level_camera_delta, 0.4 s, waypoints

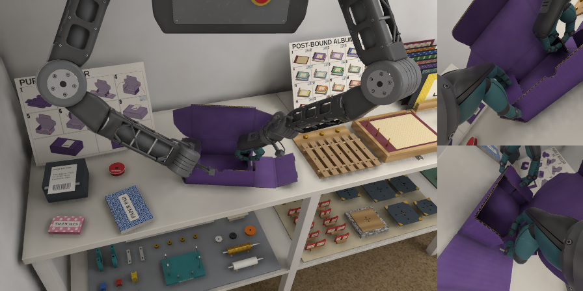R 124 876 925, 5 97 23, -98 0 20, 0, tips 17 34 107, 21 49 107, 7 46 62, -10 43 56. L -66 836 864, -10 95 30, -16 28 -95, 66, tips 14 -6 125, 21 -85 125, 3 -88 125, -13 -81 122. Base. Camera 908, 2 66 75, 100 -3 0

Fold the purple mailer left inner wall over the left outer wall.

R500501499500500500504t500495500i500504501m500500501r500500500 L499505500498500500485t501497500i500503500m501505500r500501500 B500500500
